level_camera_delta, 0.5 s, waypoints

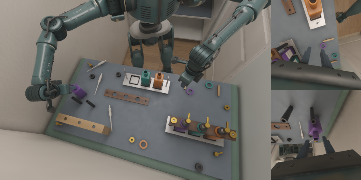R -413 614 291, -2 87 50, -100 0 -5, 44. L 192 603 290, 0 100 0, 70 0 72, 32. Base. Camera 783, -8 91 40, 100 9 0

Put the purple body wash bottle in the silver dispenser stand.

R498540523500498500500 B500500500
